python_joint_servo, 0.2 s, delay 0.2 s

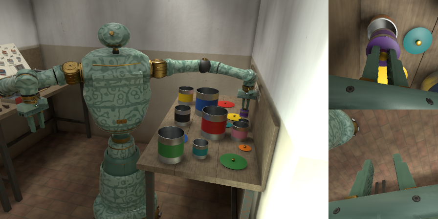R joints 67 75 -45 120 143 -136 43, 384 -375 1066, 1 0 -100, 77 -64 0, 33. L joints 97 102 -100 56 125 -97 -52, 209 779 966, 1 0 -100, -58 -81 -1, 13. Torso joints 339. Base. Camera 1383 -92 1537, -88 25 -39, 27 96 1
right.servo_j([1.173, 1.316, -0.788, 2.096, 2.496, -2.380, 0.750])
right.gripper.move(0.033)
left.servo_j([1.691, 1.772, -1.747, 0.981, 2.190, -1.699, -0.905])
left.gripper.move(0.013)
torso.move(0.339)
base.move(0.000, 0.000, 0.000)

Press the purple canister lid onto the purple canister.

right.servo_j([1.172, 1.318, -0.787, 2.097, 2.496, -2.379, 0.749])
left.servo_j([1.669, 1.735, -1.815, 0.956, 2.201, -1.617, -0.934])
left.gripper.move(0.000)
